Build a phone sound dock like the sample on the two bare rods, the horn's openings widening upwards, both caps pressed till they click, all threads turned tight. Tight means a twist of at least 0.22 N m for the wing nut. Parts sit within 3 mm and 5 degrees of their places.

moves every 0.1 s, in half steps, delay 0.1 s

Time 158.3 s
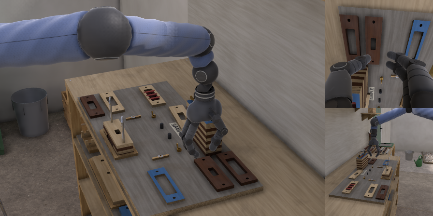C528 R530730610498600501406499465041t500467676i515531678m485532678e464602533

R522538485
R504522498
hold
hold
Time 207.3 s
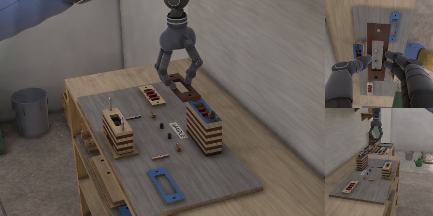C528 R504673632501600500406501466033t500469677i515525678m485525679e451565537

R410464565e483450533
R408464566e488462529
R408468566e496478528
R409474563e501482528
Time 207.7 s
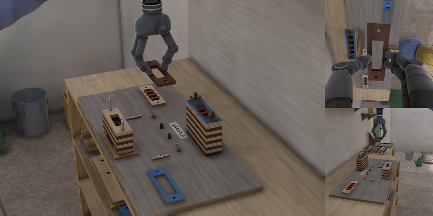C528 R486667645501600500406501466033t500469677i515525678m485525679e448556544

R410492565e507490534
R412516564e515502537
R427552554e526522537
R445580540e534538531
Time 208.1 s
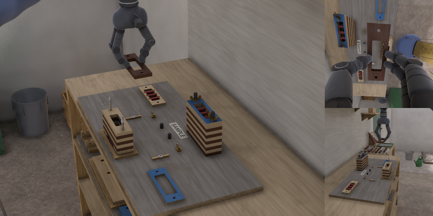C528 R469670657501600499406501466033t500469677i515525678m485525679e450555552

R466600523e542554524
R483606511e542560518
R493604505e539562512
R494596502
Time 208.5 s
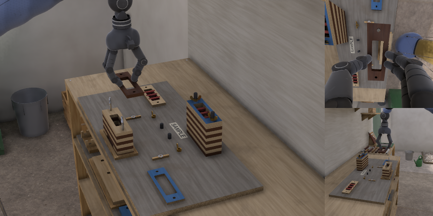C528 R465692659500600499406500466033t500469677i515525678m485525679e458565558

R494572502e532564500
R496548502
R496522502
hold
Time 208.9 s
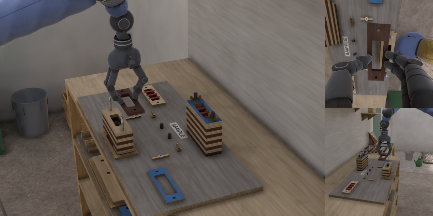C528 R464703659500600500406499466033t500469677i515525678m485525679e463574559

hold
hold
R468498502
R442500502
